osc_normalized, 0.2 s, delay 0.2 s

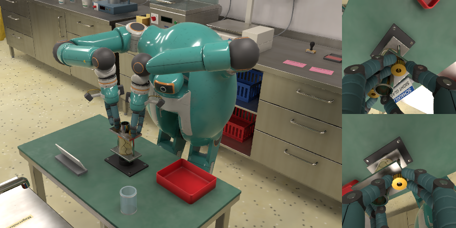R 413 -36 156, -10 7 -99, -61 -79 1, 16, tips 0 -18 145, 12 12 145, -12 19 147. L 417 52 155, 6 -11 -99, 90 45 0, 16, tips 0 18 145, 12 -12 145, -12 -19 146. Base. Camera 1246 704 763, -76 -47 -46, -54 84 3

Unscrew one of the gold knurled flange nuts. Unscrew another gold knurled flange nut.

[-0.015, -0.004, -0.001, -0.002, -0.002, -0.685, 0.65, 0.000, -0.007, 0.000, 0.000, 0.008, 0.001, 0.000, 0.007, 0.000, 0.019, 0.001, -0.002, 0.002, -0.003, -0.687, 0.66, 0.000, 0.007, 0.000, 0.000, -0.006, 0.001, 0.000, -0.007, 0.000, 0.000, 0.000, 0.000]
